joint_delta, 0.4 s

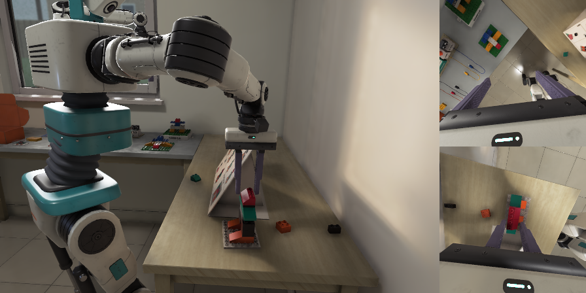R joints 80 102 -96 126 -97 76 -21, 279 -444 133, 0 0 -100, -72 70 0, 40. L joints -27 132 36 95 127 -89 27, 436 339 396, 0 0 -100, 0 -100 0, 128. Torso joints 387. Base. Camera -270 -864 445, 69 67 -27, 70 -72 3

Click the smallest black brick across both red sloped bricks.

R511455550383538542295500 L499500500500500501500500 B500500500
